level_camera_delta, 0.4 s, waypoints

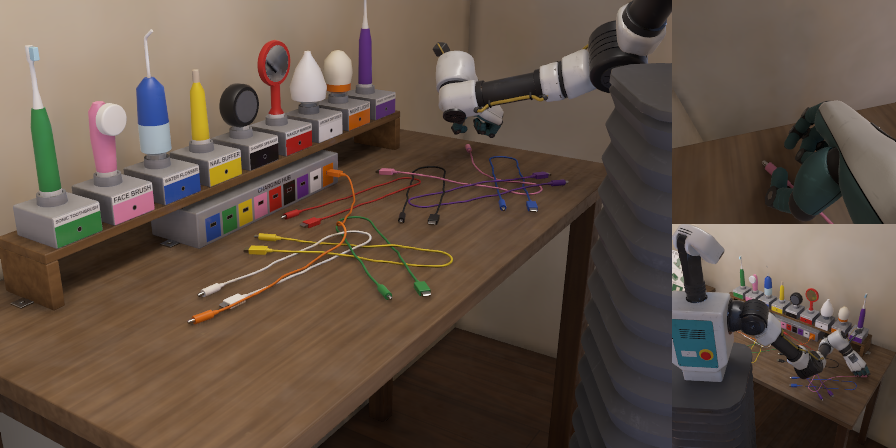R 286 491 1727, -18 86 48, 94 0 35, 12, tips 18 27 107, 17 67 108, 7 43 74, -10 40 66, -22 40 58. Base. Camera 533, 0 38 93, 100 1 0

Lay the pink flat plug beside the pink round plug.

R487499487499494499503t500498500i500502500m500500500r500500500l501499502 B500500500
